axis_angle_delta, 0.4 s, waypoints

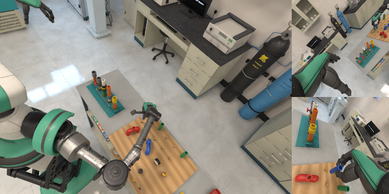R 352 -532 204, 0 -1 -100, 96 30 0, 12, tips 15 32 124, 24 59 126, 6 59 125, -10 42 56, -22 42 51. L 480 132 565, 0 0 -100, -62 78 0, 96, tips 15 12 123, 21 -106 124, 4 -106 125, -13 -107 122, -28 -104 102. Base. Camera -155 -541 1111, 57 4 -82, 27 -95 15

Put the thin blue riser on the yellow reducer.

right position: 3.5 9.8 3.2; rotation: 0.05 0.02 1.00 7.8; gripper: 0.0; thumb: 0.1 1.1 -0.3; index: -0.1 -0.6 -0.2; middle: 0.0 -0.4 -0.2; ring: -0.1 0.1 -0.1; little: 0.0 0.0 0.0
left position: 0.0 0.0 0.0
base: 0.0 0.0 0.0
